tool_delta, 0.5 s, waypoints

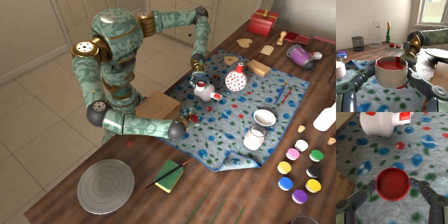R 97 659 549, 42 55 72, 86 0 -51, 34, tips 0 -22 96, 0 23 96. L 125 568 642, -4 0 -100, -100 0 4, 28, tips 0 19 96, 0 -20 96. Camera 1463, 0 75 67, 100 0 0

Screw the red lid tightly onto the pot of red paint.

R523499485494504458486t500512496i500483495 L500500500500500500485t500471484i500540472
